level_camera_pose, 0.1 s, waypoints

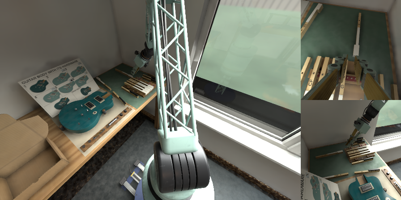R -154 618 977, -47 81 34, 60 1 80, 21. Base. Camera 1577, 0 72 70, 100 0 0
R462654494453581534560501580021 B500500500

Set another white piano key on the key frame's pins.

R452654504453580537561499579021 B499500500
